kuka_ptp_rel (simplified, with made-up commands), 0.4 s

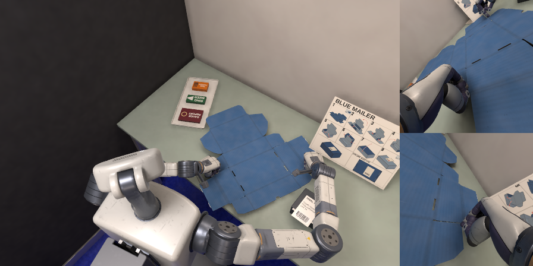R joints 46 55 -61 72 87 -31 -25, 642 -371 12, 13 6 -99, 89 44 15, 0, tips 21 44 80, 19 40 121, 6 44 74, -10 40 66, -22 39 60. L joints 30 30 -67 116 7 -66 48, 449 6 12, 13 -7 -99, -88 46 -14, 0, tips 21 -44 80, 18 -42 121, 6 -43 75, -10 -40 66, -22 -39 60. Torso joints 737. Base. Camera -153 -382 1352, 48 34 -81, 43 -89 -12

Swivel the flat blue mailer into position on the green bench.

R: PTP_REL {A1 0.15, A2 -0.06, A3 -0.06, A4 0.12, A5 -0.32, A6 -0.07, A7 0.39}
R: SET_index({index_x -0.1, index_y 1.2, index_z -0.3})
L: PTP_REL {A1 -0.72, A2 -0.19, A3 -0.30, A4 1.02, A5 -1.07, A6 -0.92, A7 0.44}
L: SET_index({index_x 0.3, index_y 1.4, index_z -0.9})
